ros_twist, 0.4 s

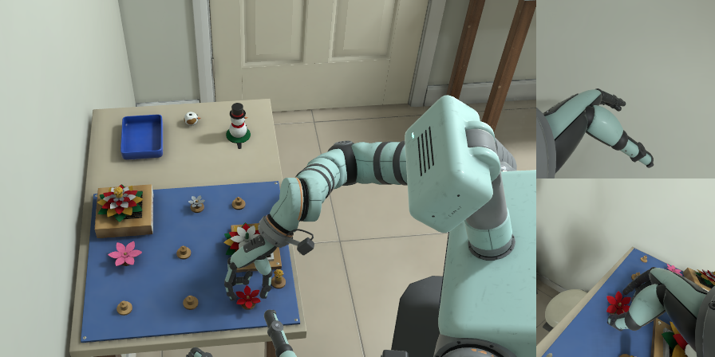R 496 44 834, -13 40 -91, 94 35 2, 27, tips 12 12 104, 12 67 105, 5 36 63. L 410 364 1248, 77 -62 14, -59 -79 -18, 81, tips 13 10 103, 18 -89 104, 3 -90 105. Camera 280 731 1917, 17 -66 -73, -96 -26 1

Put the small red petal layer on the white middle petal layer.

right_twist: {linear: {x: 0.000, y: 0.001, z: -0.011}, angular: {x: 0.00, y: 0.00, z: 0.00}}
right_gripper: {position: 0.025}
right_thumb: {thumb_x: 0.000, thumb_y: 0.006, thumb_z: 0.000}
right_index: {index_x: 0.000, index_y: -0.006, index_z: 0.000}
right_middle: {middle_x: 0.000, middle_y: 0.000, middle_z: 0.000}
left_twist: {linear: {x: 0.000, y: 0.000, z: 0.000}, angular: {x: 0.00, y: 0.00, z: 0.00}}
left_gripper: {position: 0.081}
left_thumb: {thumb_x: 0.000, thumb_y: 0.000, thumb_z: 0.000}
left_index: {index_x: 0.000, index_y: 0.000, index_z: 0.000}
left_middle: {middle_x: 0.000, middle_y: 0.000, middle_z: 0.000}
